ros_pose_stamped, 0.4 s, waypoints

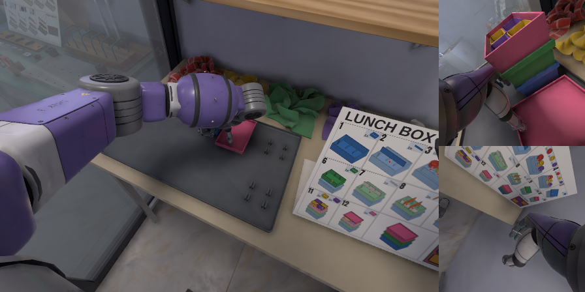R 261 -272 281, -79 -26 -55, 60 -48 -64, 46, tips 15 16 124, 21 78 125, 4 78 125, -12 79 122. L 520 218 36, 0 0 -100, -1 -100 0, 65, tips 16 8 124, 16 -102 124, 6 -44 75, -10 -40 66. Base. Head 24 54. Camera 136 30 566, 54 24 -81, 41 -91 0
right_pose: {position: {x: 0.2608, y: -0.2724, z: 0.2813}, orientation: {x: -0.730, y: -0.494, z: 0.453, w: 0.132}}
right_gripper: {position: 0.0463}
right_thumb: {thumb_x: 0.0151, thumb_y: 0.0164, thumb_z: 0.1238}
right_index: {index_x: 0.0210, index_y: 0.0776, index_z: 0.1254}
right_middle: {middle_x: 0.0041, middle_y: 0.0777, middle_z: 0.1250}
right_ring: {ring_x: -0.0124, ring_y: 0.0786, ring_z: 0.1218}
left_pose: {position: {x: 0.5203, y: 0.2180, z: 0.0362}, orientation: {x: 1.000, y: -0.003, z: 0.001, w: 0.001}}
left_gripper: {position: 0.0654}
left_thumb: {thumb_x: 0.0155, thumb_y: 0.0077, thumb_z: 0.1238}
left_index: {index_x: 0.0155, index_y: -0.1018, index_z: 0.1245}
left_middle: {middle_x: 0.0061, middle_y: -0.0436, middle_z: 0.0745}
left_ring: {ring_x: -0.0099, ring_y: -0.0400, ring_z: 0.0657}
base: {forward: 0.0000, left: 0.0000, turn_left: 0.000}
head: {pan: 0.419, tilt: 0.943}

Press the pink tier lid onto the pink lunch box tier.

right_pose: {position: {x: 0.2607, y: -0.2727, z: 0.2812}, orientation: {x: -0.730, y: -0.494, z: 0.453, w: 0.132}}
right_gripper: {position: 0.0461}
right_thumb: {thumb_x: 0.0150, thumb_y: 0.0167, thumb_z: 0.1243}
right_index: {index_x: 0.0209, index_y: 0.0778, index_z: 0.1254}
right_middle: {middle_x: 0.0040, middle_y: 0.0776, middle_z: 0.1251}
right_ring: {ring_x: -0.0125, ring_y: 0.0787, ring_z: 0.1217}
left_pose: {position: {x: 0.5161, y: 0.2179, z: 0.0303}, orientation: {x: 1.000, y: -0.003, z: 0.001, w: 0.001}}
left_gripper: {position: 0.0656}
left_thumb: {thumb_x: 0.0155, thumb_y: 0.0076, thumb_z: 0.1239}
left_index: {index_x: 0.0155, index_y: -0.1016, index_z: 0.1245}
left_middle: {middle_x: 0.0059, middle_y: -0.0435, middle_z: 0.0748}
left_ring: {ring_x: -0.0099, ring_y: -0.0400, ring_z: 0.0658}
head: {pan: 0.419, tilt: 0.942}
